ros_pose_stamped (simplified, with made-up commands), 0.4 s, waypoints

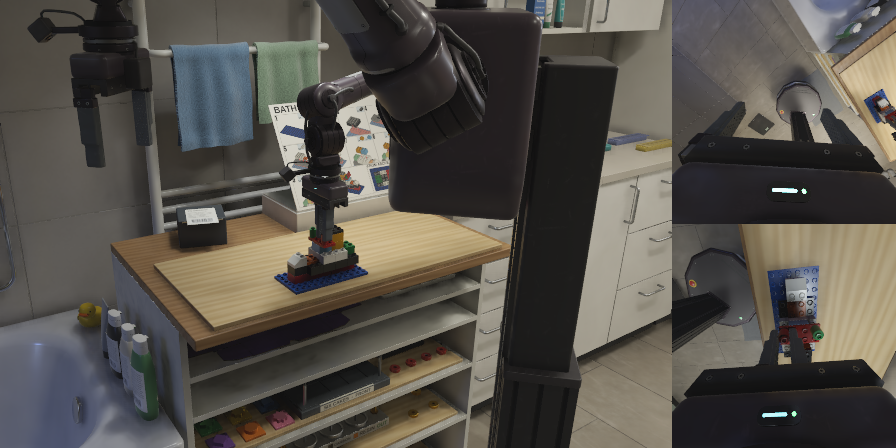R 314 -297 126, 0 0 -100, 72 -69 0, 14. L 470 209 424, 0 0 -100, 0 -100 0, 110. Base. Camera 29 937 618, 19 -92 -35, -98 -21 1
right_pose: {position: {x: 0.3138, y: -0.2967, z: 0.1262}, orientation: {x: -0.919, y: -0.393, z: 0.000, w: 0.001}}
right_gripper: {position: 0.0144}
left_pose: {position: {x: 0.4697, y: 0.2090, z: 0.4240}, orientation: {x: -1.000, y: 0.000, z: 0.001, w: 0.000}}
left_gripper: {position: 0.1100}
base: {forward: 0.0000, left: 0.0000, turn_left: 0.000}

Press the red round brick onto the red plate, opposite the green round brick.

right_pose: {position: {x: 0.3144, y: -0.2984, z: 0.1215}, orientation: {x: -0.920, y: -0.393, z: 0.000, w: 0.001}}
right_gripper: {position: 0.0004}
left_pose: {position: {x: 0.4702, y: 0.2088, z: 0.4240}, orientation: {x: -1.000, y: 0.000, z: 0.001, w: 0.001}}
